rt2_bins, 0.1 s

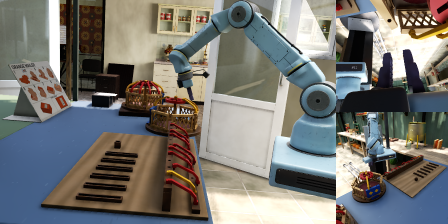R 563 -187 181, -32 -15 -94, 41 -91 1, 17. Base. Camera 188 1093 393, 35 -91 -21, -93 -37 7

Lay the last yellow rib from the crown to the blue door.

0 122 149 126 128 129 127 196 128 128 128
